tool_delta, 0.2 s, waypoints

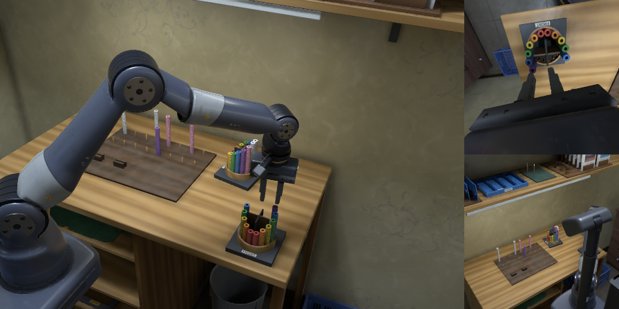R 133 683 842, 1 100 3, -97 0 23, 28. Base. Camera 831, 3 55 83, 100 -5 0

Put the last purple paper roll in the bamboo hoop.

R473539496500500501500 B500500500
